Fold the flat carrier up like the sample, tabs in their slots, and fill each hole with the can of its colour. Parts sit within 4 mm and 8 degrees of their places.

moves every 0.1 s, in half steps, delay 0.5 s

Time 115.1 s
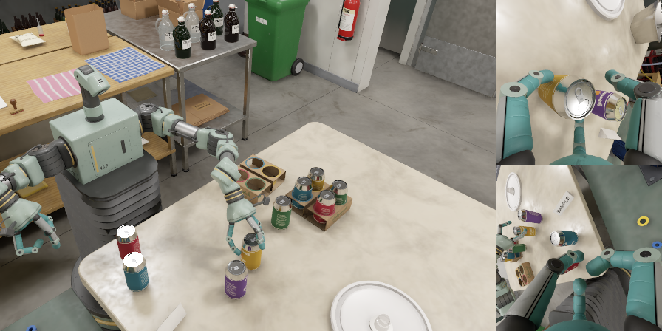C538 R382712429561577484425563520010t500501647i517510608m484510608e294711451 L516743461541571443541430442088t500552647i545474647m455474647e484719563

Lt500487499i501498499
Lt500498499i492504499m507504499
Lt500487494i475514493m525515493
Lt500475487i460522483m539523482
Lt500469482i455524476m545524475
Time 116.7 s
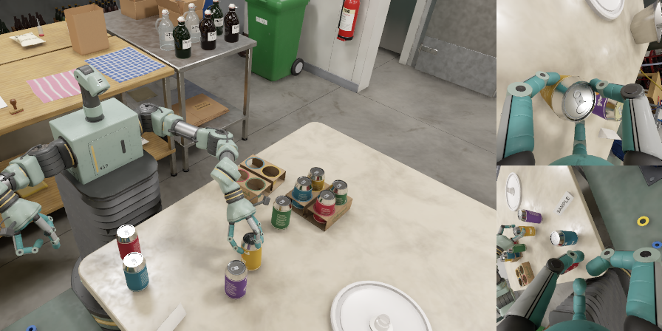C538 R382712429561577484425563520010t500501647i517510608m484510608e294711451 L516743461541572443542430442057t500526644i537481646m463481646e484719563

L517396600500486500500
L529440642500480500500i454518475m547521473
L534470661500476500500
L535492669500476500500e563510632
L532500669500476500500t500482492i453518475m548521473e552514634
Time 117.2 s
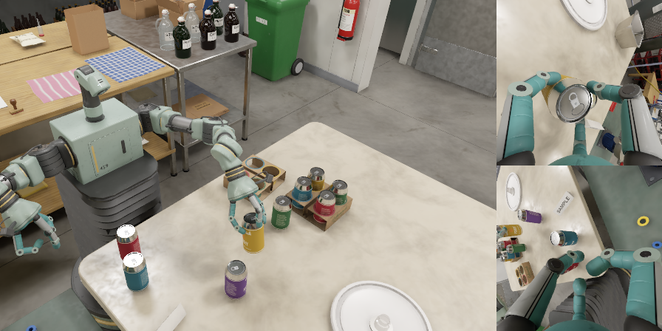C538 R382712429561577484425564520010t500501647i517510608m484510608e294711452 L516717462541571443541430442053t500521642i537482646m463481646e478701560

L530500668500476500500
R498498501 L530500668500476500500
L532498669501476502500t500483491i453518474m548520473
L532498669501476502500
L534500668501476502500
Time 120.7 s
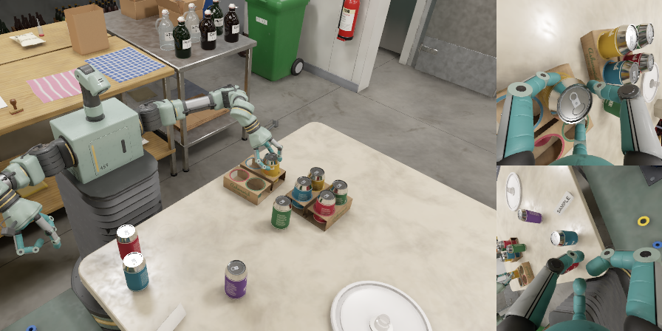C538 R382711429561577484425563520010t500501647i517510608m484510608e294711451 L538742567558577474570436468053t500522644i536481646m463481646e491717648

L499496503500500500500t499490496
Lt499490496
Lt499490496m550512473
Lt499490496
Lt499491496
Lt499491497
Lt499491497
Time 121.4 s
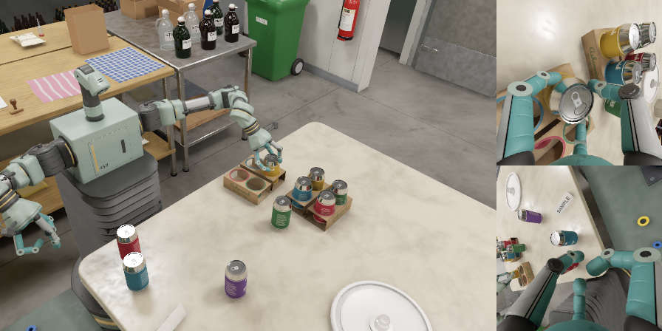C538 R382712429561577484425563520010t500501647i517510608m484510608e294711451 L538742567559577474570436468054t500523644i536482646m463482646e490717648

Lt499491497
L498496501t499491497i453514475m549513474
L498498501t500496498i476509492m527508491
Lt500500499i500500501m500500501
Lt500501500i501499500m499499500
Lt500502500i501498500m498498500
Lt500503500i502498500m498498500
Lt500515501i506494500m494494500
Lt500524501i510491500m490490500
Lt500519501i506493500m493493500
Lt500509500i501497500m499497500
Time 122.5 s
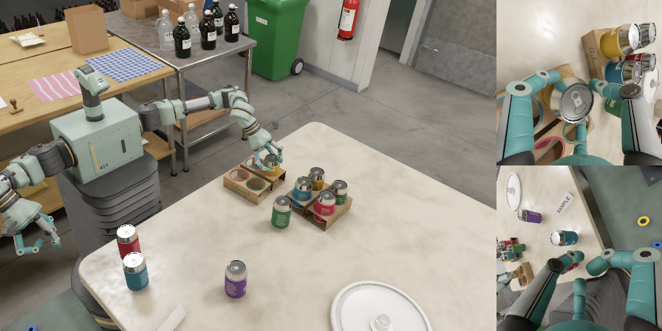C538 R382711429561577484425563520010t500501647i517510608m484510608e294711451 L538742567559577474570436468059t500526645i539482646m460482646e490717648

Lt500504500
L492488506t500504500i499500500
L479474512501500502500t500503500i499500500m502501500
L460446520t500504500i502499500m499499500
L445420525
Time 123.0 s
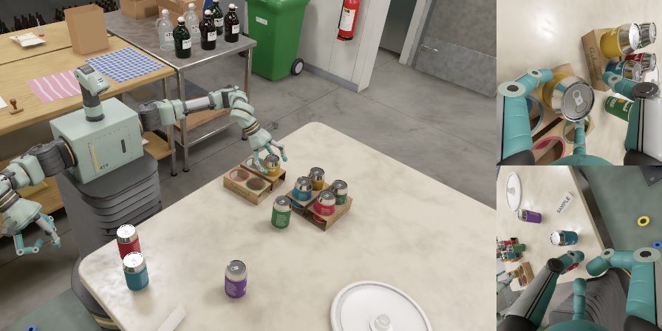C538 R382711429561577484425563520010t500501647i517510608m484510608e294711451 L538743567559577474570436468088t500548646i547474646m452473646e490717648

L443402505500502500500
L450396469500506500500
L472414415500510500500
L494442374500512500500
L512474347500514500500
L518494338498514501500
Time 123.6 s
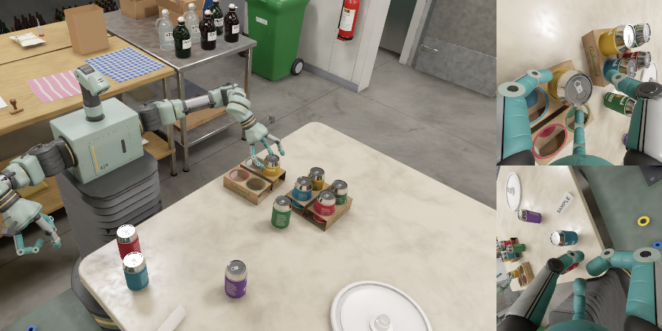C538 R382711429561577484425563520010t500501647i517510608m484510608e294711451 L532733570558577474570436467092t500554646i547473646m453473646e489713650

L519510342497514499500
L516524349497514499500
L513530370498512497500
L511528398498510497500
L509518438
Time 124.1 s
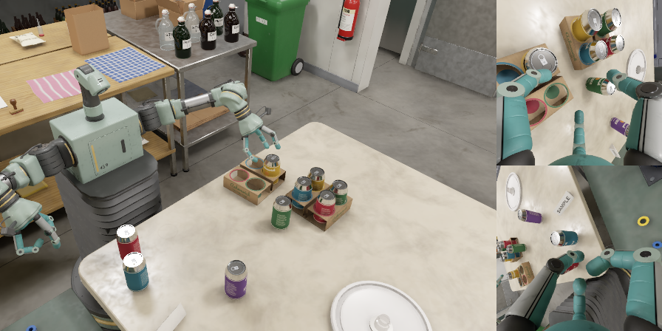C538 R382712429561577484425563520010t500501647i517510608m484510608e294711451 L528719551556577470568436463093t500554646i547473646m453473646e494704632

L505508472
hold
hold
hold
hold
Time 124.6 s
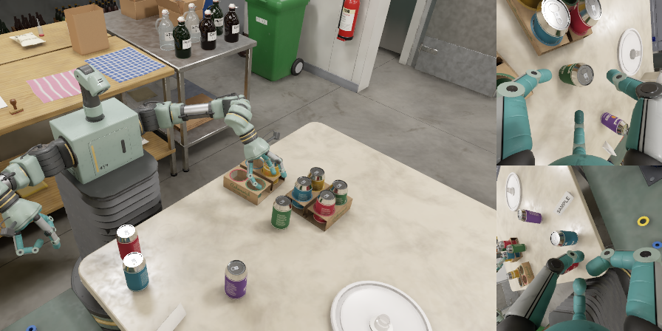C538 R382712429561577484425563520010t500501647i517510608m484510608e294711451 L532725517553577464563436456093t500554646i547473646m453473646e496706603

hold
L511516495
L524534486
L536554475
L541560472t500499500i499500500
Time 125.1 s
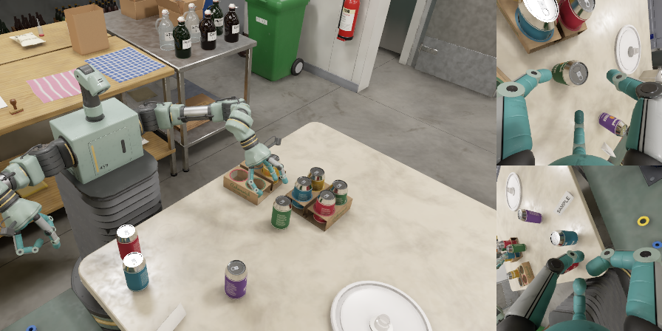C538 R382711429561577484425564520010t500501647i517510608m484510608e294711451 L533725515553576464563435456093t500554646i547473646m453473646e496706602

L540558473
L535550476m501501500
L528538484t500494500i493504500m507505500
L521530488t500498500i498501500m502501500
L513516494
L506508498
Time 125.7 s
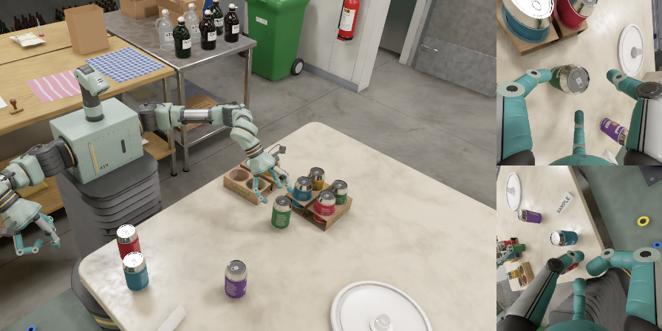C538 R382712429561577484425563520010t500501647i517510608m484510608e294711451 L539735511553577464563436456093t500554646i547473646m453473646e496713598

hold
Lt500496500i496502500m504502500
Lt500488500i489506500m510506500
Lt500488500m510506500
Lt500488500i490506500m510506500
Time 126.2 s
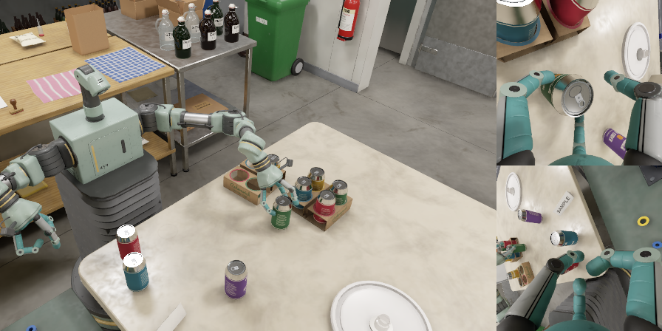C538 R382712429561577484425563520010t500501647i517510608m484510608e294711451 L544743507553577464563436456086t500551646i544474646m456474646e496717594

Lt500488500i501499500m499499500
Lt500488500i502498500
Lt500488500
Lt500499499i493504499m507503499
Lt500490495i477513494m522513494
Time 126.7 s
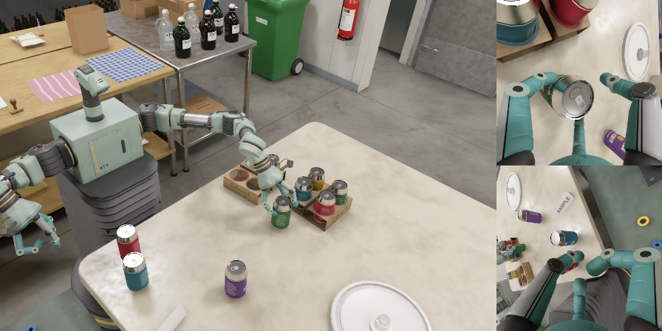C538 R382711429561577484425563520010t500501647i517510608m484510608e294711451 L544743507553576464563436456070t500540646i539478647m461478647e496717594

Lt500478488i463521485m537521485
Lt500470483i456524477m544524477
hold
Lt500473485
hold
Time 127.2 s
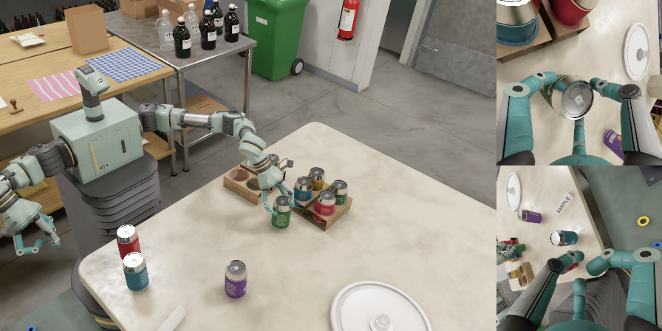C538 R382712429561577484425563520010t500501647i517510608m484510608e294711451 L544743507553576464563435456062t500527647i540477647m461478647e496717594

Lt500474486
Li456522477
hold
hold
L498474504
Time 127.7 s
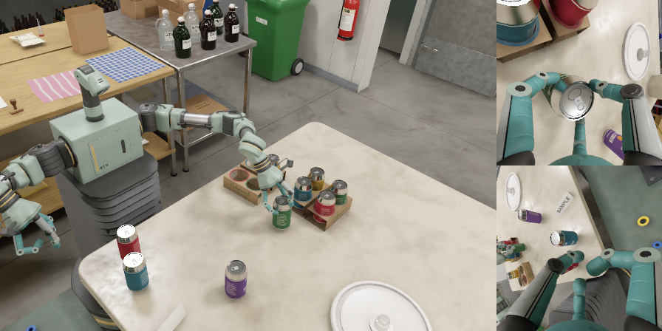C538 R382712429561577484425563520010t500501647i517510608m484510608e294711451 L544743507553576464563436456056t500525644i537481646m464481646e496717594

L499448503
L499402503
L498370504t500480490i456523476m544521476
L495344503
L491342511
L475362541i456522476m544520476
L455394579
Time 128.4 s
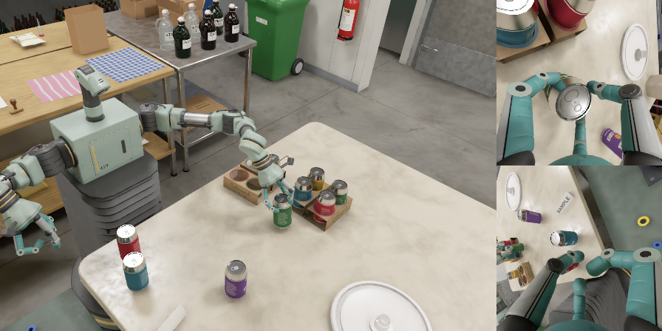C538 R382712429561577484425563520010t500501647i517510608m484510608e294711451 L545736507553577464563436456053t500521642i537481646m463482646e496712593

L435438619
L426472640
L421496648t500480490i455521476m544519476
L423506639
L435516611
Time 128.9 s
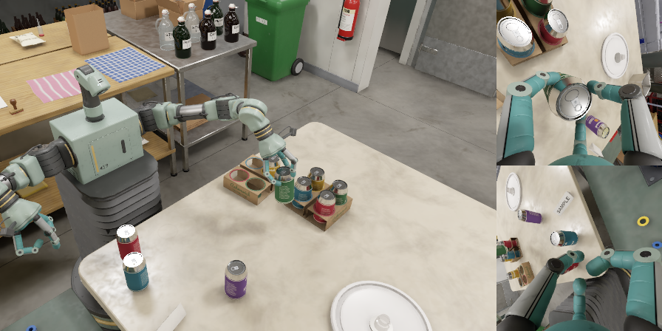C538 R382712429561577484425563520010t500501647i517510608m484510608e294711452 L542708510553576464563436456053t500522643i537481646m464482646e491696590

L453524580
L473520542
Lt500481491m545519476
L496500505
L497496502501500502500i454520475
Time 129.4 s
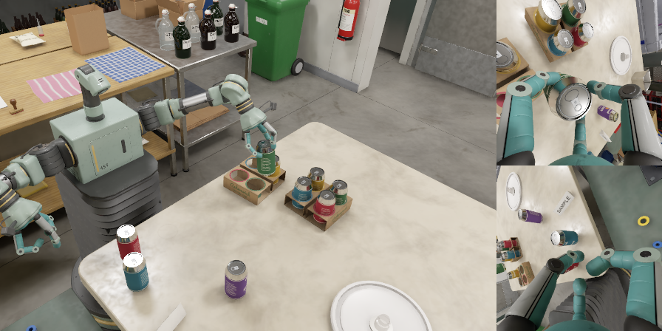C538 R382711429561577484425564520010t500501647i517510608m484510608e294711451 L526703539554576463562435457053t500521643i537481646m464482646e493693618

hold
hold
hold
Lt500482492m546518475
L498504501502500503500
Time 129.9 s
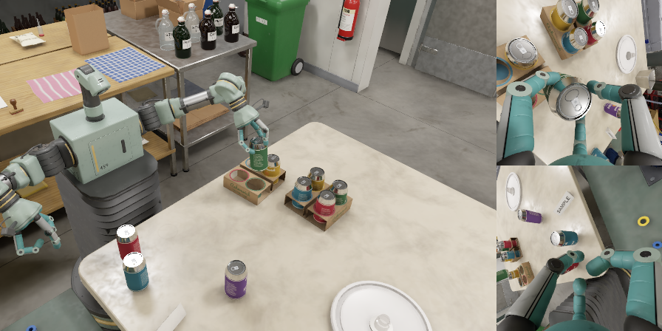C538 R382712429561577484425563520010t500501647i517510608m484510608e294711451 L522707546553576463563435457053t500522643i537481646m464482646e492696629

L500516500507500510500
L502542499509500513500
L502566499508500512500
L501584502
L499584503t500483492i453520474
L498574504
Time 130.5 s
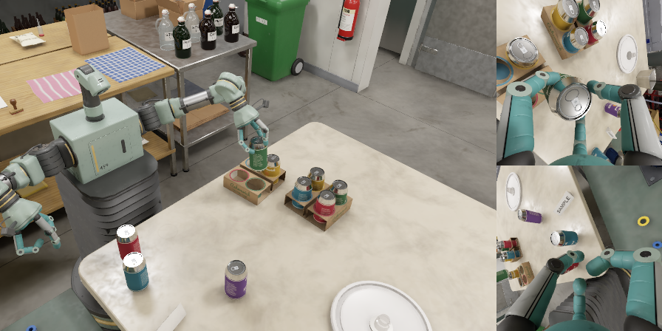C538 R382711429561577484425563520010t500501647i517510608m484510608e294711451 L522707546553577464563436456053t500522643i537481646m464482646e492696629

L498558504
L497552502
L497552502
L497554502t500484493i453520473m546518474
L499552503
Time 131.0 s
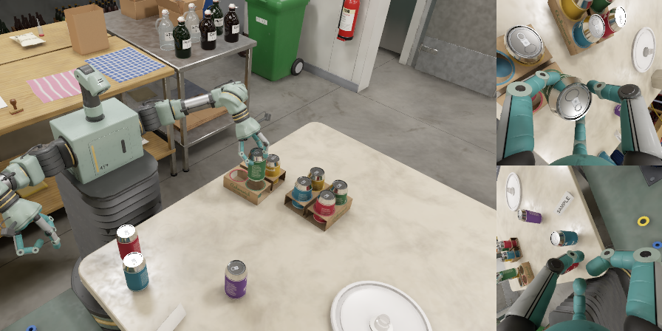C538 R382712429561577484425563520010t500501647i517510608m484510608e294711451 L522724545547582468567443453053t500522644i537481646m464482646e494705629

L499542503
L498532504
L497518502
hold
hold
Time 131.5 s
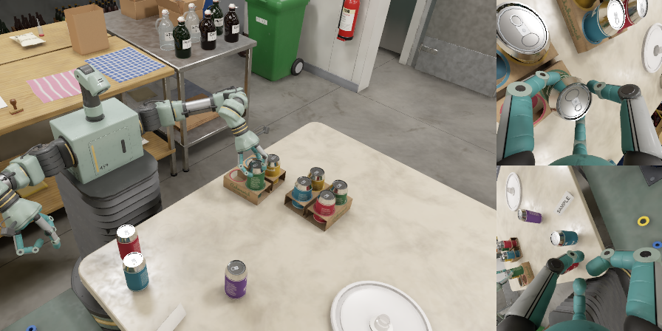C538 R382711429561577484425563520010t500501647i517510608m484510608e294711451 L522735546547582468567442454053t500522644i537481646m464482646e495710631

hold
L498496501500500500500
hold
hold
Lt500484493i452518474m547517474
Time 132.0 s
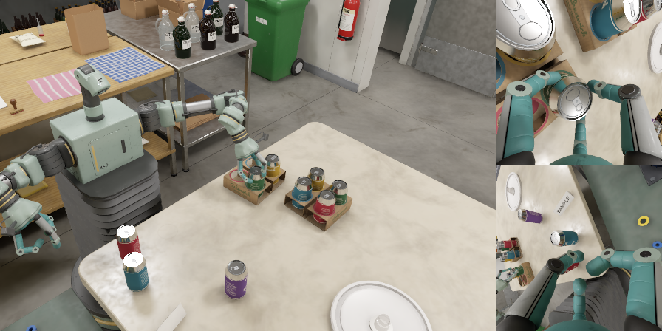C538 R382711429561577484425564520010t500501647i517510608m484510608e294711451 L522742546548581467567442454053t500523644i538482646m464483646e495714633

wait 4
Lt500486494i453518475m545518475
Lt500493497i476510492m523510492
Lt500501500i500500501m500500501
Lt500501500i501499500m499499500
Lt500502500i502498500m498498500
Lt500503500i502498500m498498500
Lt500515501i506495500m494495500
Lt500521501i509491500m491492500
Lt500518501i506493500m494494500
Li501497500m499498500
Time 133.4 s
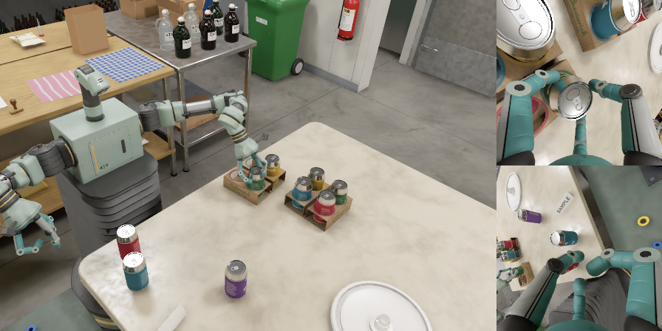C538 R382711429561577484425563520010t500501647i517510608m484510608e294711451 L522742546548581467567442454059t500525645i541481646m461482646e495714632

Lt500505500i497500500m502500500
L493488507t500506500i499500500m500499500
L485472513t500503500i497501500m501500500
L470444523t500505500i501499500m497498500
L456418532
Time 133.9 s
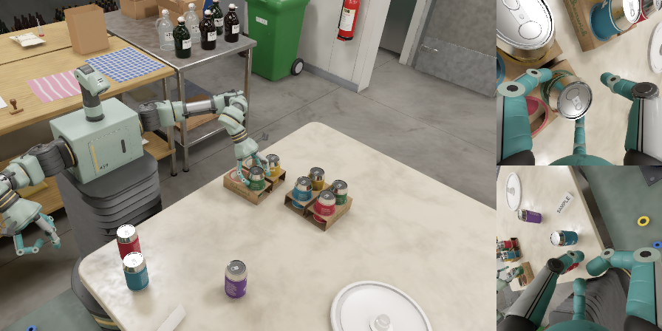C538 R382711429561577484425563520010t500501647i517510608m484510608e294711451 L522742545548582467567442454087t500547646i548473646m454475646e495714632

L439400520501506502500
L421400493501512502500
L405418449502522503500
L396444411502530503500
L395466385503536505500
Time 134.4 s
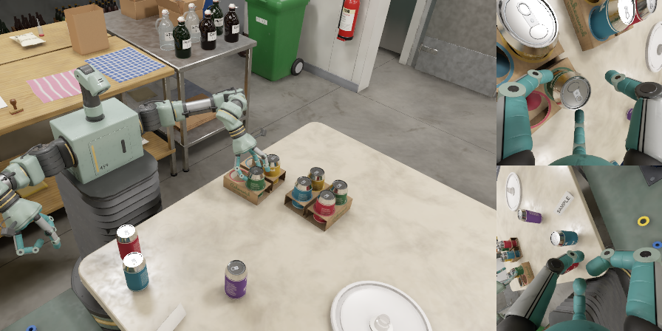C538 R382712429561577484425563520010t500501647i517510608m484510608e294711451 L519736548548581467567442454090t500553646i546473646m454474646e495712633

L394478376502540503500
L394484376499540503500
L394488379498540501500
L394490379497538502500
L395494378498538501500
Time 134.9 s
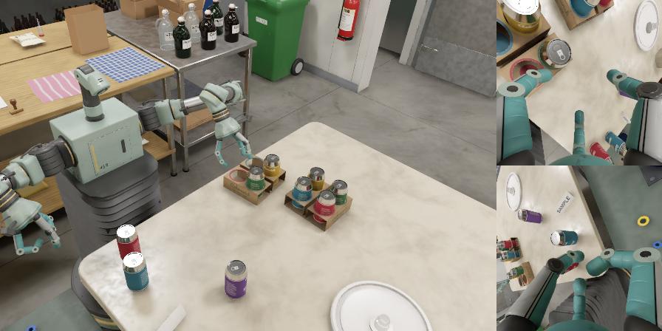C538 R382711429561577484425563520010t500501647i517510608m484510608e294711451 L498718537540583461559444442093t500555646i547473646m453473646e494698621

L397500377497540502500
L397504377496540501500
L397510377493540500500
L395512378492538498500
L396516379492538498500
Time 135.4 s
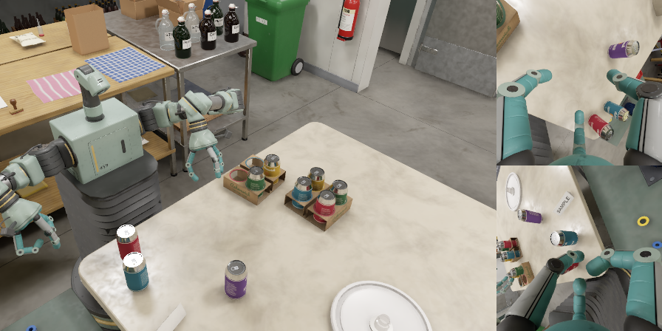C538 R382712429561577484425563520010t500501647i517510608m484510608e294711451 L475716508526583451541445427093t500555646i547473646m453473646e491694594

L396520379491538497500
L398524381491536497500e437542393
L400528384489536498500
L416524400490530500500
L436520423492524498500
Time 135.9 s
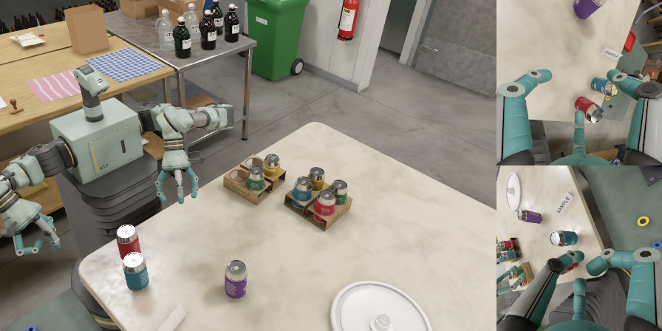C538 R382712429561577484425563520010t500501647i517510608m484510608e294711451 L452719480510582443518442420093t500555646i547473646m453473646e482696568

L460510455494514499500
L479504480496508498500
hold
hold
hold
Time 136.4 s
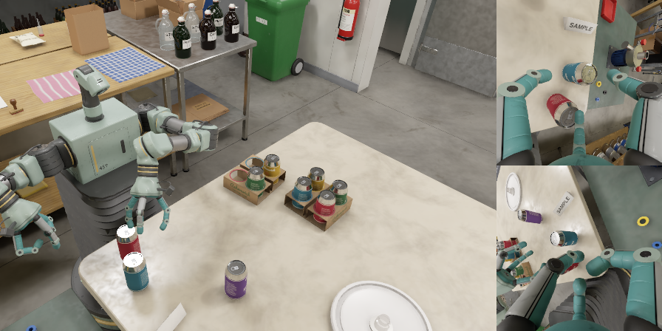C538 R382712429561577484425563520010t500501647i517510608m484510608e294711451 L431724455497578438497438422093t500555646i547473646m453473646e468704548

hold
hold
hold
L502496506
hold
hold
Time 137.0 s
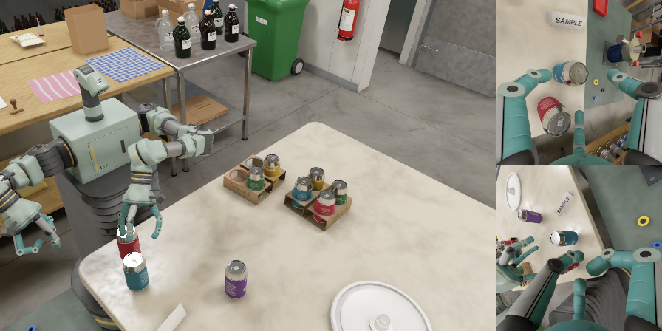C538 R382712429561577484425563520010t500501647i517510608m484510608e294711451 L429725452495577437493436423093t500555646i547473646m453473646e466705545

hold
L500500500
L498516489
L496534473
L495552460
L495558453t500499500m501500500
L496558455
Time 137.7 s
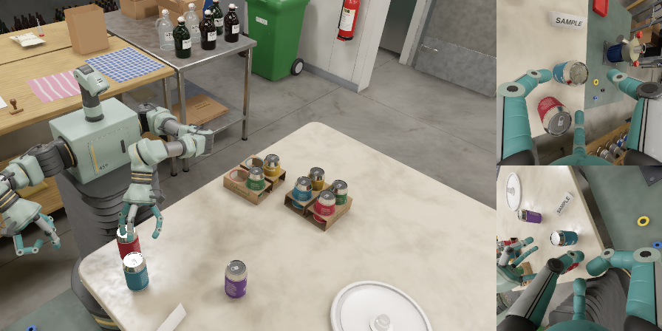C538 R382712429561577484425563520010t500501647i517510608m484510608e294711451 L429725452495577437493436423093t500555646i547473646m453473646e467705546

L495550460i499501500
L496540469t500494500i493504500m507504500
L496530476t500498500i498501500m502501500
L498518487
hold
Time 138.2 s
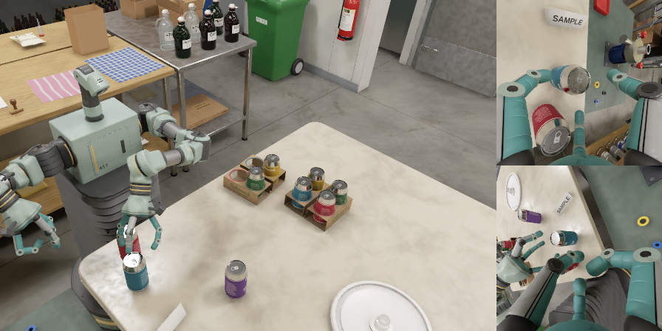C538 R382712429561577484425563520010t500501647i517510608m484510608e294711451 L428733446495577437493437423093t500555646i547473646m453473646e464710542

hold
Lt500496500i496502500m504502500
Lt500488500i490506500m511506500
Lt500488500i490506500
Lt500488500i490506500m510506500
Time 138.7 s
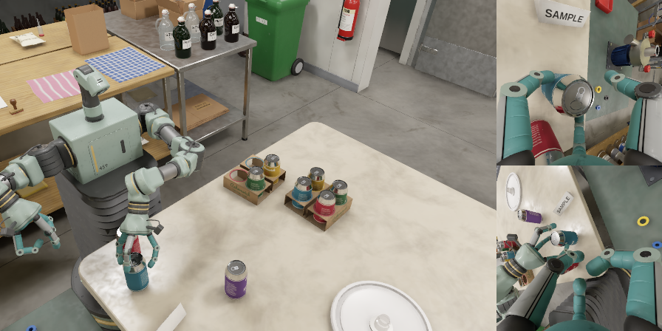C538 R382712429561577484425563520010t500501647i517510608m484510608e294711451 L428743438495577437493437423086t500551646i544474646m456474646e459716537

Lt500489500i500499500m498499500
Lt500489501m498498500
Lt500489501
Lt500499499i495503499m506503499
Lt500491495i480512495m521511495
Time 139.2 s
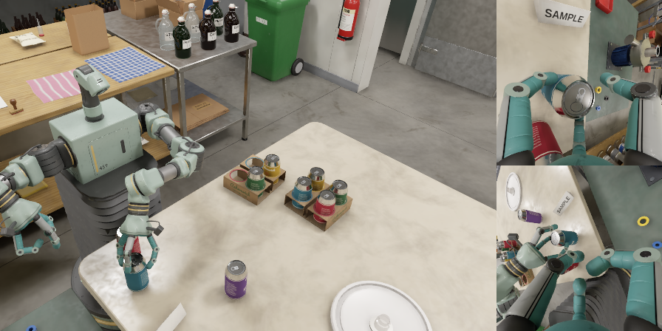C538 R382712429561577484425564520010t500501647i517510608m484510608e294711451 L428743438495577437493436423070t500540646i539478647m461478647e459716537

Lt500479488i465520485m536520486
Lt500470483i456524476m544524477
Li457522477
Lt500473486
hold
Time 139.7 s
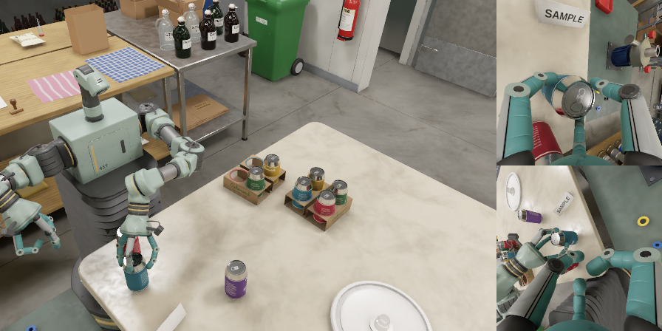C538 R382712429561577484425563520010t500501647i517510608m484510608e294711451 L428743438495577437493436423063t500528647i539478647m460477647e459716537

Lt500474487
hold
L501494504
L501476504
L501450504
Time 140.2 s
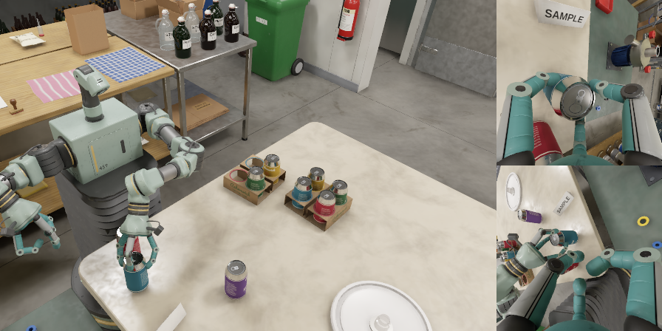C538 R382712429561577484425563520010t500501647i517510608m484510608e294711451 L428743438495577437493436423056t500525644i536481646m462480646e459716537

L499408503
L499374506
L500350507t500476488i457522477m544523477
L503348515500498500500
L521362539500490500500e479420519
L543386570500480500500e517436539
L568426604498472501500e566458566
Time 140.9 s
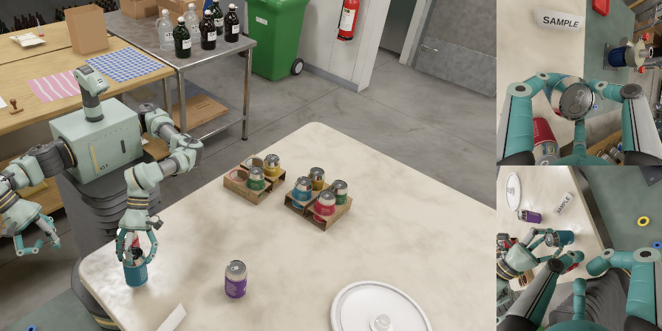C538 R382712429561577484425563520010t500501647i517510608m484510608e294711451 L428731438495577437493436423056t500524644i536480646m462480646e457707537

L581460626498466501500e592472585
L588488636500462500500
L589496638502462499500i456521477
L588500636502462499500
L586500637501462502500
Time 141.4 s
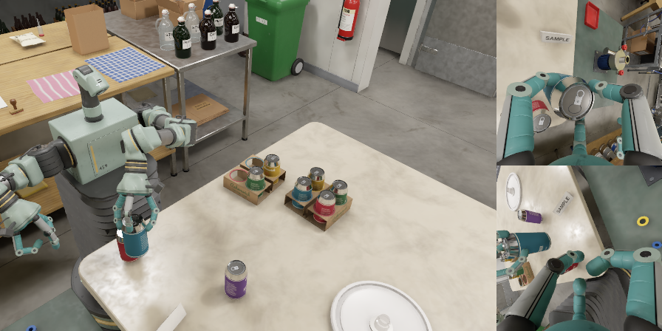C538 R382712429561577484425564520010t500501647i517510608m484510608e294711451 L434704447501577436501436423056t500524644i536481646m462480646e457690544

L586500637501460502500
L589498638501460502500t500477489m544522477
L589498638502462499500
L589496635502462499500e541498610
L588498636503462501500e534502607
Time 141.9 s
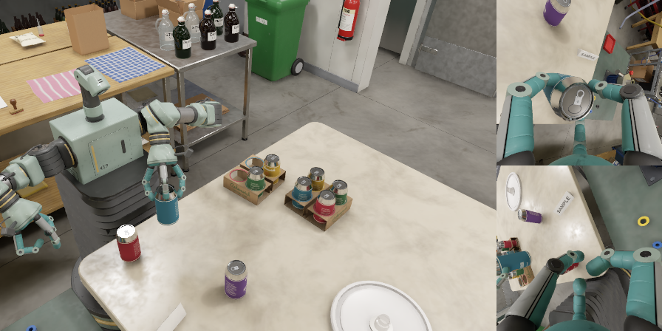C538 R382712429561577484425564520010t500501647i517510608m484510608e294711451 L453703476519577439522436427056t500524644i536480646m462480646e477686567

L586496635501462502500
L588498636501460502500
L588498636502462499500t500478489i456521476m545521476
L588498636502460499500
L586496635502462499500
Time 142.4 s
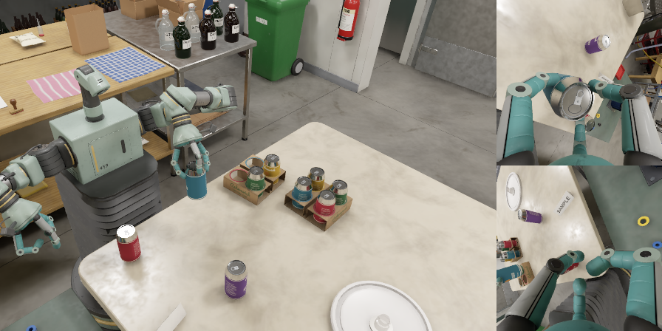C538 R382711429561577484425564520010t500501647i517510608m484510608e294711451 L471703503534577446541436435056t500524644i536480646m462480646e485685587

L588496634500462500500
L588498634500462500500
L587498632500462500500
L584500631500462500500
L581504624500464500500
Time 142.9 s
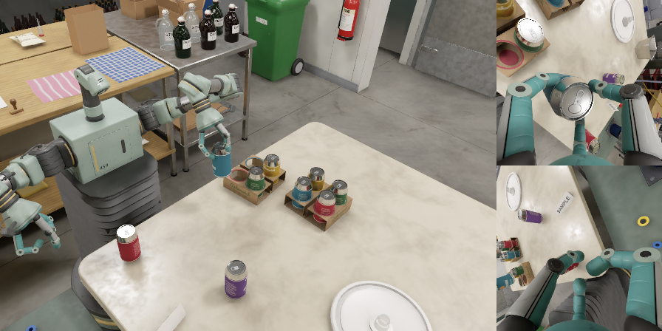C538 R382711429561577484425564520010t500501647i517510608m484510608e294711451 L493703536550577460560436451056t500524644i536480646m462480646e490687618

L575512614502466499500
L560514592503472501500
L543512570502480499500t500479490
L522504540500488500500
hold
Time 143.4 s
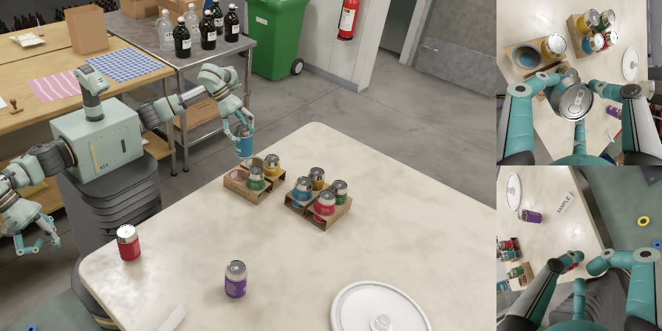C538 R382711429561577484425563520010t500501647i517510608m484510608e294711451 L512704565559577475571436470056t500524644i536480646m462480646e487692641

hold
hold
hold
hold
hold
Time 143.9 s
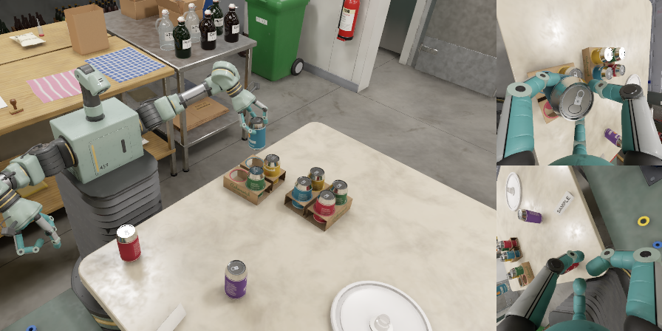C538 R382711429561577484425563520010t500501647i517510608m484510608e294711451 L522707580562577484575436480056t500524644i536480646m462480646e485696650

Lt500480491i455520475m546521475
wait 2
L500514500503500508500
L502534499503500512500
L503564501503500512500
L501580502500500507500
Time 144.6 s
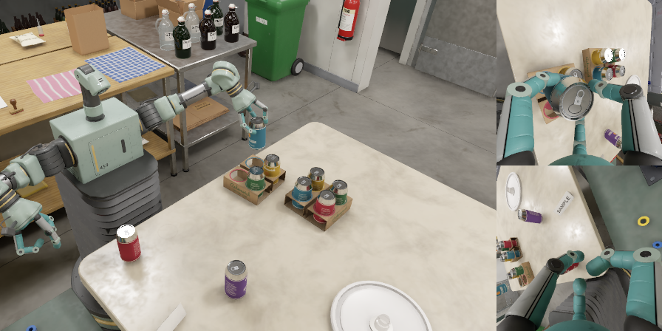C538 R382711429561577484425563520010t500501647i517510608m484510608e294711451 L521707580562577484574436480056t500524644i536480646m462480646e485696650

L498584504
L497576502
L497560502
L497552502
L498550501
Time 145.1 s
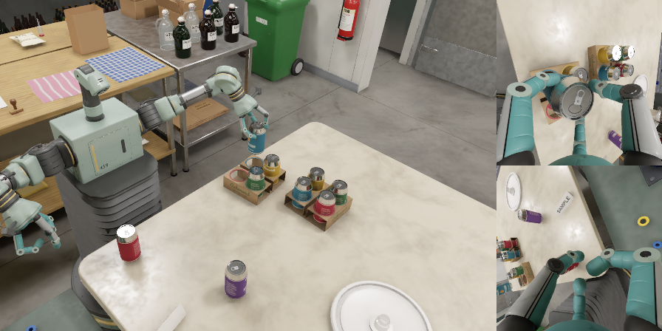C538 R382712429561577484425563520010t500501647i517510608m484510608e294711451 L522716579557581485578441479056t500524644i536480646m462480646e486701651

L497554502t500481492m546520475
L496554501
L496546501
L497534499
L498524501
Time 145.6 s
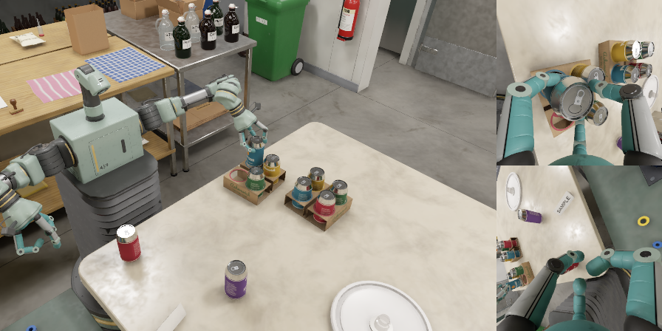C538 R382711429561577484425563520010t500501647i517510608m484510608e294711451 L522730579557581485578441480056t500524644i536480646m462480646e487708654

L497512502
hold
L498500501501500502500
L498500501
hold
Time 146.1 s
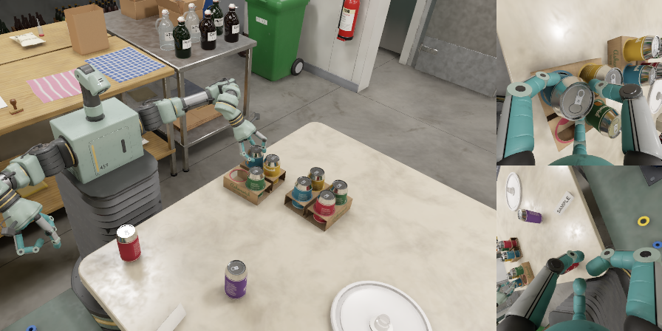C538 R382711429561577484425563520010t500501647i517510608m484510608e294711451 L522742579557581485578441480056t500525645i536481646m463480646e486713656

L498496501500500500500
hold
Lm546520474
hold
hold
